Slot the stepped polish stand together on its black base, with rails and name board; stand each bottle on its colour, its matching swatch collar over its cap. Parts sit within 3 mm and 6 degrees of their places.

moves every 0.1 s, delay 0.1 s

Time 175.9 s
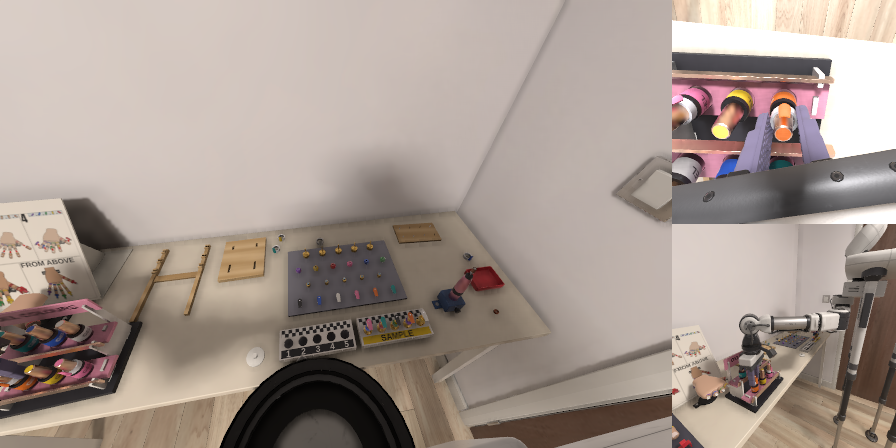C546 R330635274501600501411501455025e405577225 E490545

hold
hold
R500501500500500500510
hold
hold
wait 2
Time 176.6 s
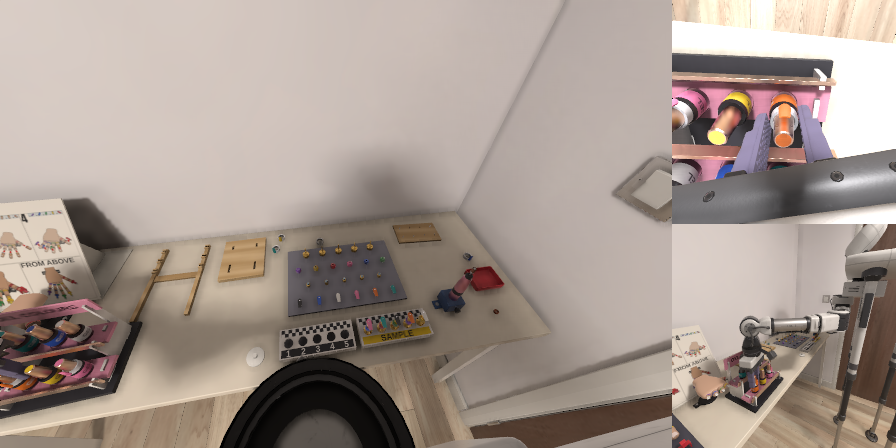C546 R330636274500600501411501455035e405578224 E490545

hold
R500490500
R500473500
R500454500
R500441500
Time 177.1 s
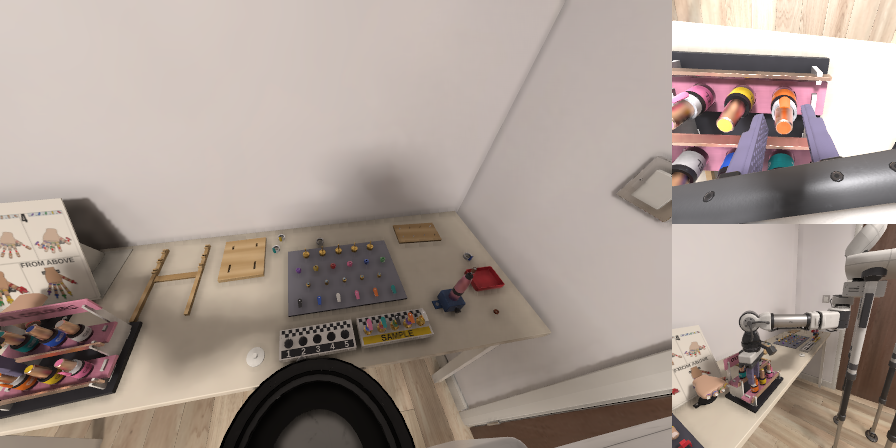C546 R330626274500600501411501455035e405573224 E490545

R511444505500504500500
R530459513500510500500
R549479520500516500500
R559494523500519499500
R563504525500521499500
